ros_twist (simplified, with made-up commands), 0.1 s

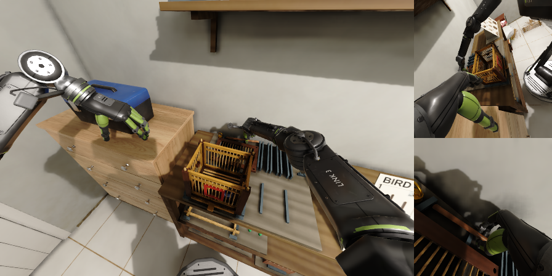R 718 -299 842, 1 -13 -99, 93 -37 6, 10, tips 15 33 124, 24 58 126, 6 58 125, -10 40 66, -21 39 60. L 452 226 1134, 0 0 -100, -1 100 0, 96, tips 15 12 123, 21 -106 124, 4 -106 125, -13 -107 122, -28 -104 102. Base. Camera 108 -5 1423, 74 -5 -67, -7 -100 0

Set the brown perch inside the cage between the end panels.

right_twist: {linear: {x: 0.000, y: 0.000, z: 0.000}, angular: {x: 0.00, y: 0.00, z: 0.00}}
right_gripper: {position: 0.006}
right_thumb: {thumb_x: 0.001, thumb_y: -0.027, thumb_z: 0.001}
right_index: {index_x: 0.001, index_y: 0.036, index_z: 0.002}
right_middle: {middle_x: 0.000, middle_y: -0.017, middle_z: 0.001}
right_ring: {ring_x: 0.000, ring_y: 0.000, ring_z: 0.000}
right_little: {little_x: 0.000, little_y: 0.000, little_z: 0.000}
left_twist: {linear: {x: 0.000, y: 0.000, z: 0.000}, angular: {x: 0.00, y: 0.00, z: 0.00}}
left_gripper: {position: 0.096}
left_thumb: {thumb_x: 0.000, thumb_y: 0.000, thumb_z: 0.000}
left_index: {index_x: 0.000, index_y: 0.000, index_z: 0.000}
left_middle: {middle_x: 0.000, middle_y: 0.000, middle_z: 0.000}
left_ring: {ring_x: 0.000, ring_y: 0.000, ring_z: 0.000}
left_little: {little_x: 0.000, little_y: 0.000, little_z: 0.000}
cmd_vel: {linear: {x: 0.000, y: 0.000}, angular: {z: 0.00}}
